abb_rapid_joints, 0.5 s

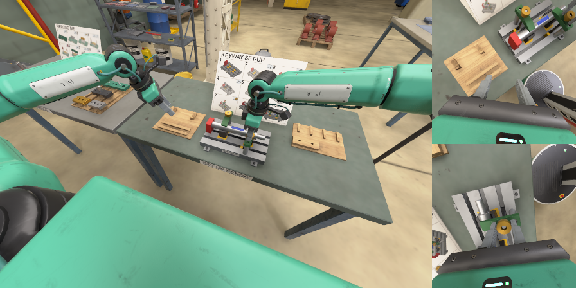R joints 105 9 -110 92 -75 73 170, 554 47 117, -1 0 -100, -100 4 1, 31. L joints 103 83 -97 121 -82 70 -8, 509 375 191, 30 -30 -90, -71 -71 0, 55. Torso joints 635. Base. Camera 126 30 560, 59 23 -78, 36 -93 0
T_ROB_R: MoveAbsJ [104.9,9.4,-109.7,91.7,-74.9,72.9,169.6], vmax, fine, tool0;
T_ROB_R: g_MoveTo 31.1;
T_ROB_L: MoveAbsJ [103.4,82.9,-96.7,120.5,-82.3,69.6,-7.7], vmax, fine, tool0;
T_ROB_L: g_MoveTo 54.8;
Set_torso [635.2];
Set_base [0.0,0.0,0.0];

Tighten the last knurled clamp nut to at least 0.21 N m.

T_ROB_R: MoveAbsJ [104.6,9.7,-109.3,92.1,-76.0,72.9,163.6], vmax, fine, tool0;
T_ROB_R: g_MoveTo 41.5;
Set_base [0.0,0.1,0.0];
